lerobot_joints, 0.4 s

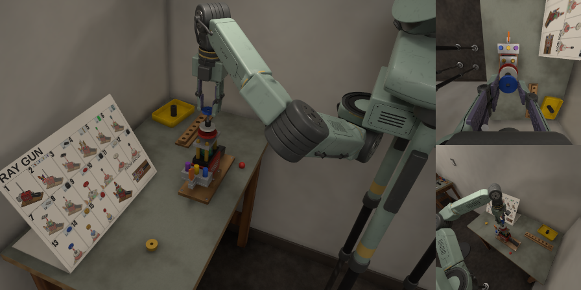R joints -75 114 65 104 59 106 47, 625 115 1062, 0 0 -100, 100 9 0, 36. Torso joints 614. Base. Camera 244 870 1571, 33 -72 -61, -89 -45 6
{"j1.pos": -75.4, "j2.pos": 114.5, "j3.pos": 65.4, "j4.pos": 104.0, "j5.pos": 59.2, "j6.pos": 105.5, "j7.pos": 46.8, "grip.pos": 30, "t1.pos": 614.0, "forward.pos": 0.0, "left.pos": 0.0, "turn_left.pos": 0.0}

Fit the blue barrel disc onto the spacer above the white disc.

{"j1.pos": -75.6, "j2.pos": 113.9, "j3.pos": 65.9, "j4.pos": 104.8, "j5.pos": 59.7, "j6.pos": 105.0, "j7.pos": 46.6, "grip.pos": 25, "t1.pos": 613.9, "forward.pos": 0.1, "left.pos": 0.0, "turn_left.pos": 0.0}
